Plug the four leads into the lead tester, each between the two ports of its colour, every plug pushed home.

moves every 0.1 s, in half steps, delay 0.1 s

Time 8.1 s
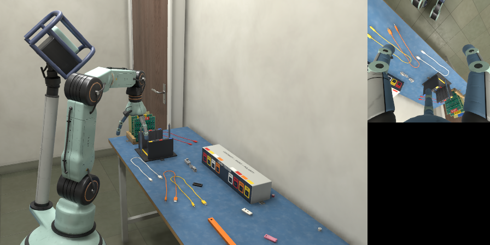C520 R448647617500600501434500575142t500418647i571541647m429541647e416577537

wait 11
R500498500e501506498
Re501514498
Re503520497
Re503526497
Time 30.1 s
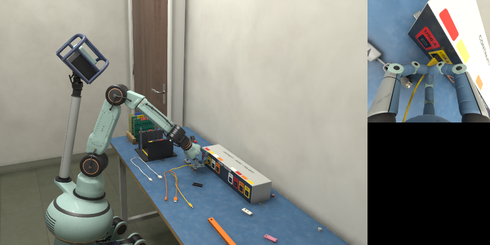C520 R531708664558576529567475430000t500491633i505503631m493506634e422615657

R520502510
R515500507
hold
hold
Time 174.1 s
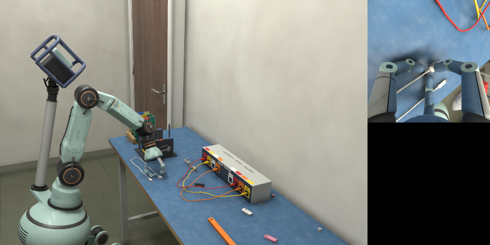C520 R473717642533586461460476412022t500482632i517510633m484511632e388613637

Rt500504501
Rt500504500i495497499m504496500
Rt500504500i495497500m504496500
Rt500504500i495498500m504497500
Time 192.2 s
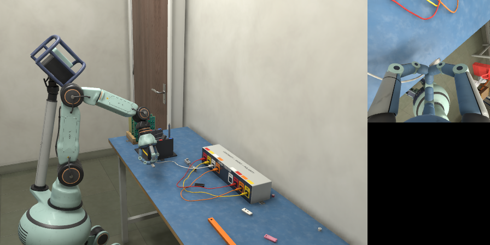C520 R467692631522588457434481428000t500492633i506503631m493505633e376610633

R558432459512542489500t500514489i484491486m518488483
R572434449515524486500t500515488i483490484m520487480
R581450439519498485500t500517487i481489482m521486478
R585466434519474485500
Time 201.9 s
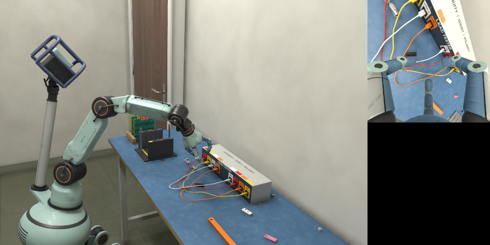C520 R520673618543588521576477440059t500463639i532519639m468519639e409619626

R416470502495502511500
R443480502498500508500
R471492500
R492498500
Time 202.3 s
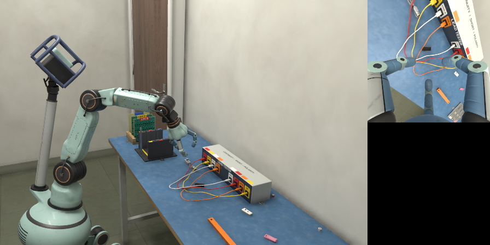C520 R506668617539590518577479440059t500463639i532519639m468519639e399615630

hold
hold
hold
hold
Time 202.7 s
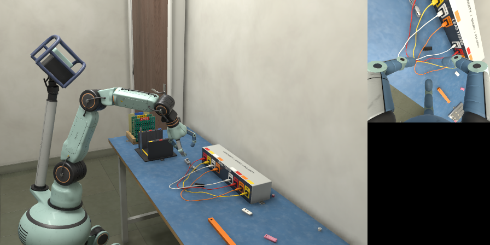C520 R506668617538591518577479440059t500463639i532519639m468519639e399615630

hold
hold
hold
hold
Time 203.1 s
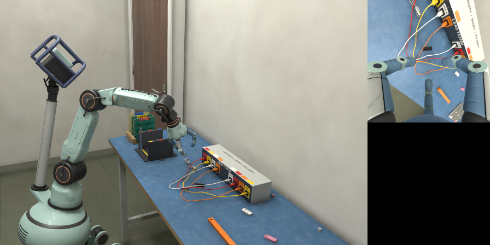C520 R506668617538591518577480440059t500463639i532519639m468519639e399615630

hold
hold
hold
hold
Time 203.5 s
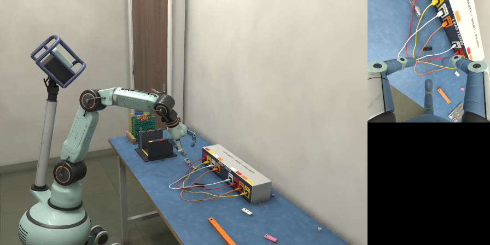C520 R506668617538591518577480440059t500463639i532519639m468519639e399615630

done
